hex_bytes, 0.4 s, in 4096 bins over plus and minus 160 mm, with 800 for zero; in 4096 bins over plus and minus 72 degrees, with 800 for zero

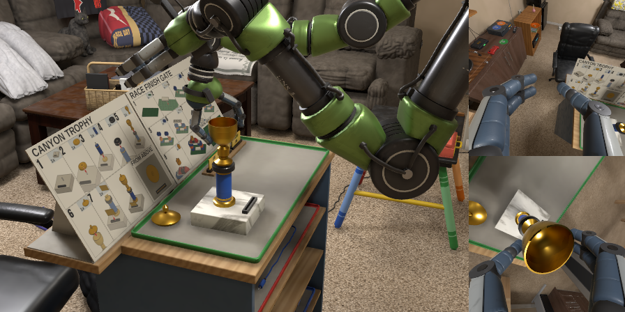R -33 565 1412, 39 91 16, 83 -42 36, 70, tips 0 -45 145, 12 43 146, -12 42 147. L -166 285 975, -80 57 17, 20 0 98, 32, tips 0 25 146, 12 -24 147, -12 -24 147. Base. Camera 1614, 0 41 91, 100 1 0

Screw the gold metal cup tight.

8158027FB7FF9FE3C565D8007ED7FF80081580080080C800800800800800800800C00800800800800800800800800800800800800
